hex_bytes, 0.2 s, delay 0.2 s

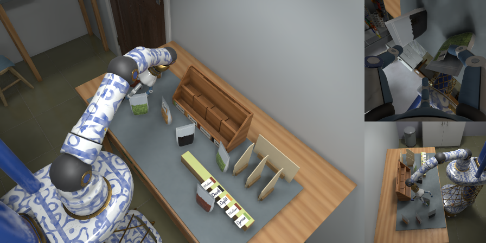R -232 933 901, -68 73 -9, 50 38 -78, 102, tips 0 -59 147, 52 30 147, -51 30 147. Base. Camera 1078, 0 79 61, 100 0 0

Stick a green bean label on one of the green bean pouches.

7F880F8037F17F67EB485800800800800800800800800800800800800
